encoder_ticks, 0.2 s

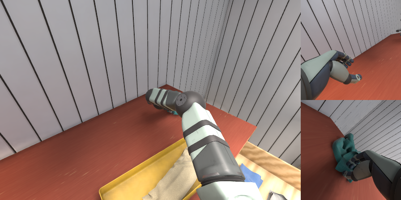R joints 110 40 28 55 67 14 12, 536 -619 868, 3 -31 -95, 8 -95 31, 17, tips 13 24 105, 18 54 106, 3 54 105, -11 55 102. L joints 102 88 87 122 29 -12 -55, 472 224 1003, 14 -63 -76, -89 26 -38, 40, tips 13 -13 104, 18 -66 105, 3 -66 106, -11 -66 102. Torso joints 651. Base. Head -42 34. Camera 120 -59 1403, 61 -56 -56, -67 -74 0
3303,2498,2363,2673,2809,2209,2184,17,13,24,105,18,54,106,3,54,105,-11,55,102,3209,3047,3039,3441,2380,1907,1422,40,13,-13,104,18,-66,105,3,-66,106,-11,-66,102,651,0,0,2048,1569,2435

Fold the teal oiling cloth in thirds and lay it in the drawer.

3305,2501,2366,2669,2808,2194,2174,5,14,38,99,17,46,103,3,50,103,-11,49,102,3209,3048,3039,3441,2380,1907,1422,40,13,-13,104,17,-66,105,3,-66,105,-11,-66,102,651,0,0,2048,1569,2435
